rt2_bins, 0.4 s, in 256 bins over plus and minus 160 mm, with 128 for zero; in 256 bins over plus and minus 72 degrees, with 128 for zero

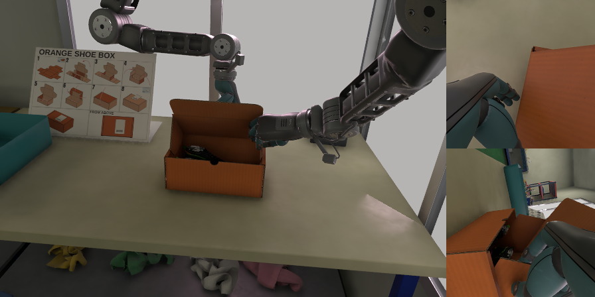R 150 -127 126, 13 72 -68, -90 38 23, 0, tips 12 32 123, 22 46 124, 5 48 124, -13 58 121. L 111 20 121, -66 -23 -72, -73 -3 68, 96, tips 15 12 123, 21 -107 123, 4 -108 124, -12 -107 122. Base. Camera -333 -773 495, 45 78 -43, 87 -49 4

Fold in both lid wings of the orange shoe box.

0 128 128 128 128 128 128 203 124 113 129 129 145 130 128 140 128 128 137 128 127 128 128 128 128 127 0 128 124 129 128 130 128 128 128 128 128 128 128 128 128 128
